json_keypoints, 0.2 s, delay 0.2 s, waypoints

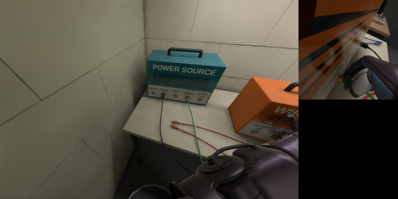R 13 -725 861, 36 -13 -92, -66 -73 -16, 8, tips 6 31 102, 19 51 106, 5 51 106, -9 36 47, -18 35 42. Base. Head -28 43. Camera 115 -41 1361, 65 -34 -68, -46 -89 0
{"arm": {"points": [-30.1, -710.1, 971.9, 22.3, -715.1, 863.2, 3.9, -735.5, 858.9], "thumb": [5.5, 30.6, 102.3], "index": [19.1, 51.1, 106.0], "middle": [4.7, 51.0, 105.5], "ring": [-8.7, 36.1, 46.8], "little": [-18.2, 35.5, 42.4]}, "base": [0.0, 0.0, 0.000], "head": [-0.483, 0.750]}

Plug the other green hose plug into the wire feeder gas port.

{"arm": {"points": [-19.0, -714.4, 970.7, 34.5, -722.7, 863.2, 21.5, -737.5, 859.7], "thumb": [21.1, 76.0, 65.3], "index": [14.1, 19.3, 87.4], "middle": [3.3, 23.5, 86.9], "ring": [-8.8, 36.2, 46.7], "little": [-17.8, 35.6, 42.3]}, "base": [0.3, 0.0, 0.002], "head": [-0.479, 0.750]}
